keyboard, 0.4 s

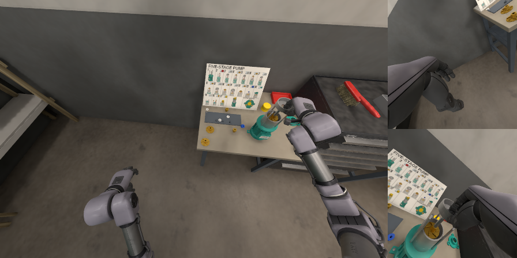R 445 501 384, 10 91 40, 22 -41 88, 0, tips 15 42 123, 21 54 125, 5 54 125, -12 43 56, -28 40 51. L -286 659 82, -5 100 -2, 12 -1 -99, 59, tips 15 -10 125, 24 -84 126, 5 -84 125, -14 -85 122, -36 -84 109. Base. Camera 1574, 0 87 49, 100 0 0

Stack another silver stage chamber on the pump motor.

R> a4 f9 i2
